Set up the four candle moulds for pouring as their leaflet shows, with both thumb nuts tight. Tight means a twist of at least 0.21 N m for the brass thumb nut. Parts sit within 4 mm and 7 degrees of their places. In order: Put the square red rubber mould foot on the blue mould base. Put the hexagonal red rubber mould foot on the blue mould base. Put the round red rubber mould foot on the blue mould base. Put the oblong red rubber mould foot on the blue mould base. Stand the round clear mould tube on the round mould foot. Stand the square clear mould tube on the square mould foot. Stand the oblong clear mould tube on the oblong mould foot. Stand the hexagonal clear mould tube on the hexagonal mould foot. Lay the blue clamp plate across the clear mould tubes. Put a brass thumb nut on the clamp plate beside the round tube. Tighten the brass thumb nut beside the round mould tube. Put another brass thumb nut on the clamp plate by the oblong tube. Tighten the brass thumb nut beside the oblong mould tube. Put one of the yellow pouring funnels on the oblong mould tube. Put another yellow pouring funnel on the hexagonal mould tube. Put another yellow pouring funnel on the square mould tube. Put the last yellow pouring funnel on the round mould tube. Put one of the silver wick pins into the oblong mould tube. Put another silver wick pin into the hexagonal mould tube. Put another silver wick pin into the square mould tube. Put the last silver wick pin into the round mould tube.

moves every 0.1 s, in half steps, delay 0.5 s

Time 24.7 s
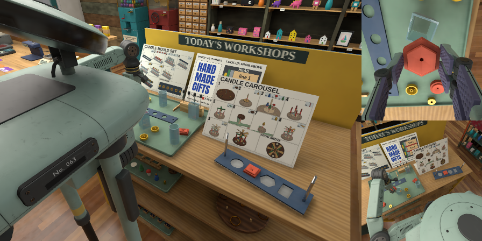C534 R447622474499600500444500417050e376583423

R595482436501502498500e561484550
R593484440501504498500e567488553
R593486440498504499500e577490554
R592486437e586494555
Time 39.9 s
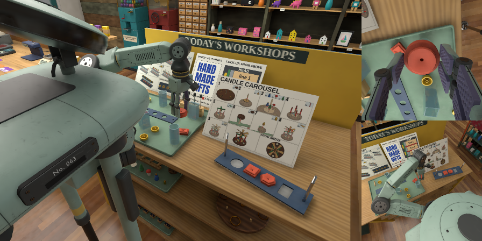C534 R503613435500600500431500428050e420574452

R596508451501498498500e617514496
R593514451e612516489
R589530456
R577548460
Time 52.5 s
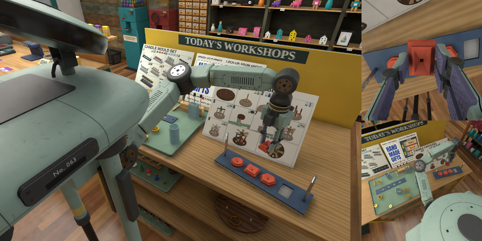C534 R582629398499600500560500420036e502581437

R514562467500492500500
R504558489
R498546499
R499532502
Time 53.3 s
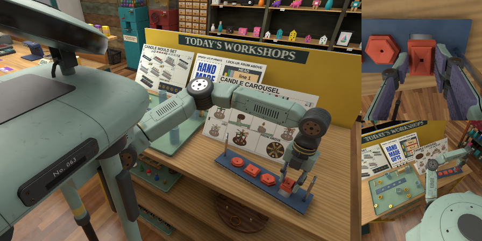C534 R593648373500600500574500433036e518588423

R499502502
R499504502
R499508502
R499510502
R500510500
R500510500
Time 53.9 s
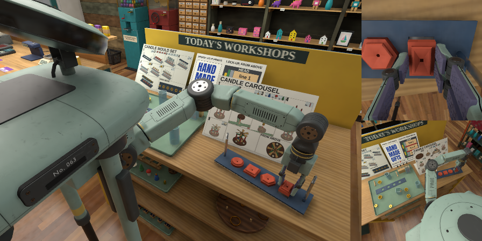C534 R593650373500600500574500433036e518589423

R500510500
R500508500
R500506500
R500504500
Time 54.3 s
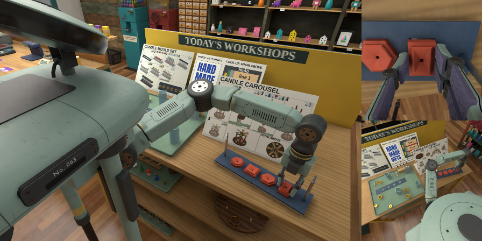C534 R592652374500600500574500433036e518590424

R500506500500502500500
R500500500500500500500
hold
hold
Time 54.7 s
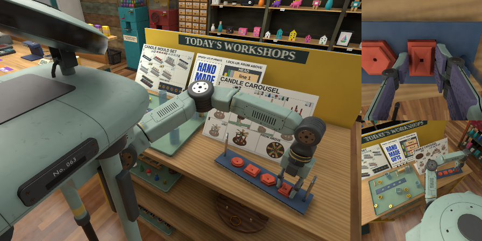C534 R592653373500600500574500433036e518590424

hold
hold
hold
R502500501500502500515
R502498501500502500506
R500498500
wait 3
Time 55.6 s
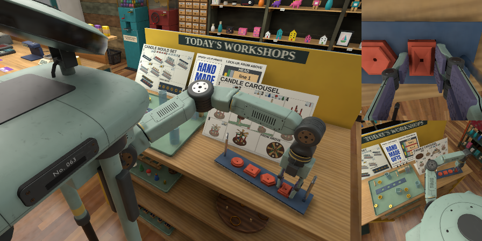C534 R592653373500600500574500432036e518590424

R500482500
R500460500
R500434500
R497418501
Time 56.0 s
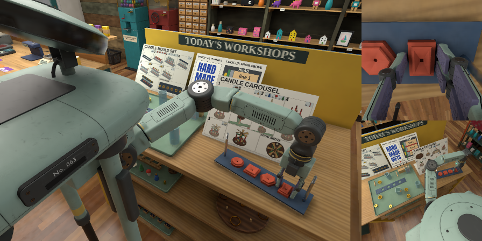C534 R592653373500600500573500432042e518590424

R492402502500502500500
R480402507499506502500e487472499
R448422519500516500500e470486534
R416456531500526500500e446490564
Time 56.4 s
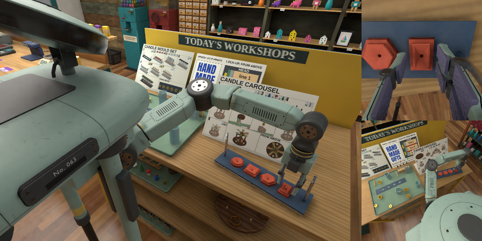C534 R592643374500600500573500432042e517587423

R397472541500532500500
R393478544501532503500
R396482543501532503500
R397486546501534503500
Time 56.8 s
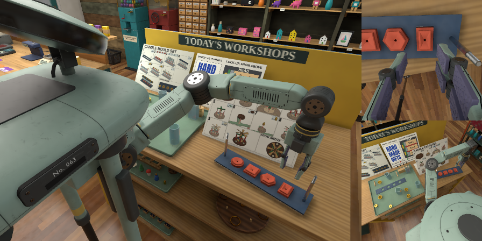C534 R587626375500600500569500428042e513581425

R397488550499534502500
R397490553498534503500e420522561
R398492555500534504500e416524556
R403494558501534503500e407516547
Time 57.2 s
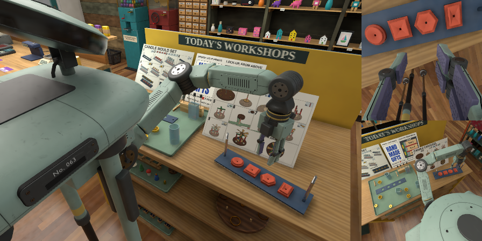C534 R566621384501600500551500414042e497578440

R401498562501534503500
R404500566501534503500
R408504570501534503500e386518528
R413508570499534502500e374508517
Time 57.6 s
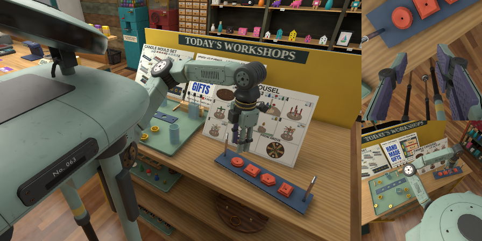C534 R544618395501600500528499404042e479581453

R413510573499534502500e367500504
R416512577501532503500e367498492
R419514579501532503500e374506485
R421516580499532502500e373506473
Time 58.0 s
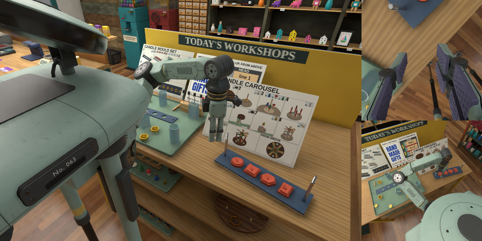C534 R524618408501600500504500400042e456586461

R426516580499532502500e385506468
R435516571502528501500e405504465
R447520558502522501500e426504468
R461526542502516501500e444496469
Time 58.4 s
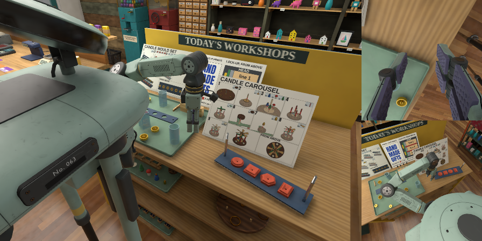C534 R507620424500600500480500402042e428587460

R476526526502510501500e468496480
R489522512502506501500e483504493
R497514505500502500500
R499506502
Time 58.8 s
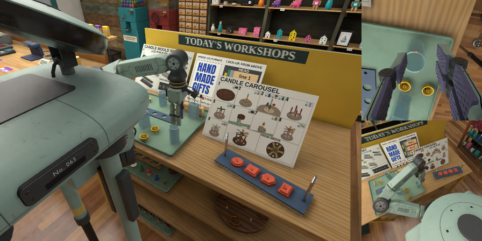C534 R493624439500600500460500408042e407588453

hold
hold
R500500500500500500526
hold
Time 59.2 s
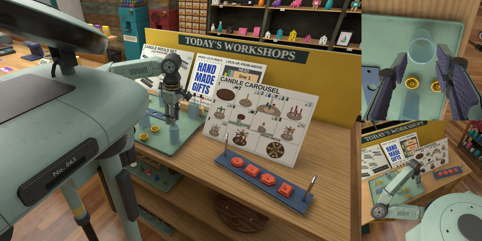C534 R489628443500600500455500411042e402589451

hold
hold
hold
hold
hold
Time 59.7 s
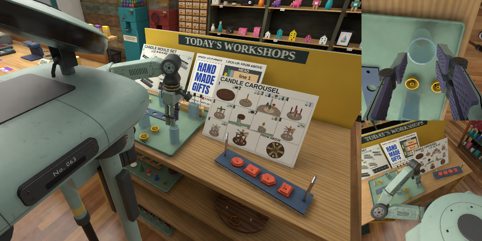C534 R489628443500600500455500410045e402589451

hold
hold
hold
R500514500
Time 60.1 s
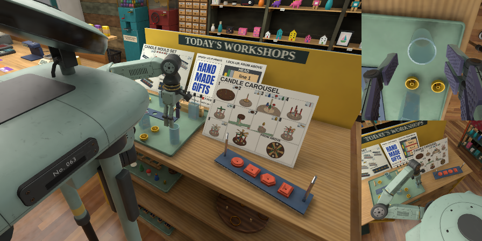C534 R489628443500600500455500410068e402589451

R501530498
R501542498
R500544500
R500536500
R500526500
R500518500
R500510500
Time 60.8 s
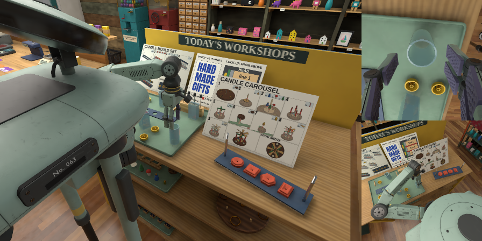C534 R489633443500600500456500410068e402592452

R500504500
hold
hold
hold
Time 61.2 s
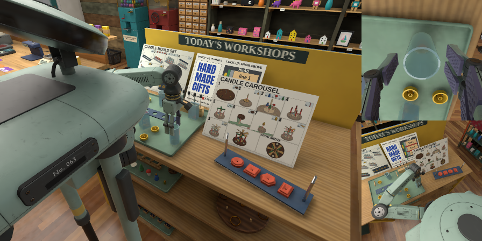C534 R489640443500600500455500410068e401594452

R500500500500500500469
hold
hold
hold
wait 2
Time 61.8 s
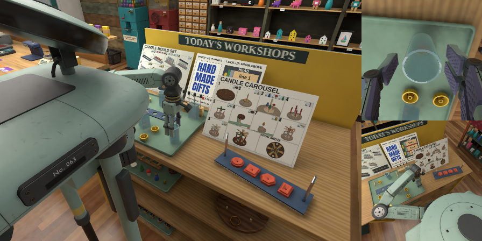C534 R489641443500600500455500410068e401595452

hold
hold
hold
hold
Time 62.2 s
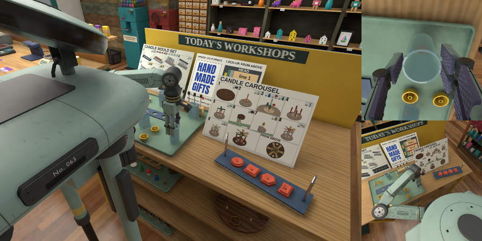C534 R489641443500600500455500410047e401595452

hold
hold
R503482499
R509464496
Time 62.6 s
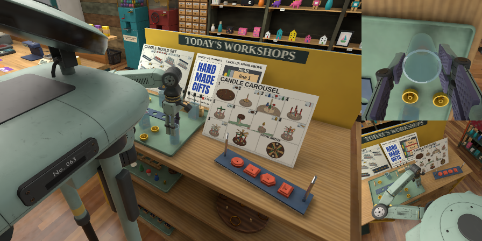C534 R489641443500600500455500410047e401595452

R526450487502504501500
R543442476502506501500
R562438466500508500500
R573442460498508499500
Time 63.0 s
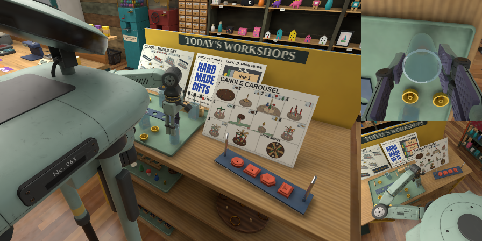C534 R490639443500600500455500410047e401594452

R579444457500510500500
R580444455500510500500
R579444457500510500500
R578444459499510497500e602484506
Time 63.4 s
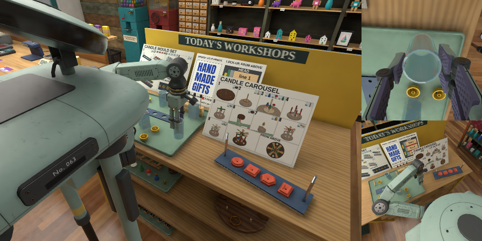C534 R498628438500600501452500412047e412585454

R579444457499510497500e604490503
R581448458500510500500e598476488
R583456454500510500500e605482485
R588468453501510498500e612500487
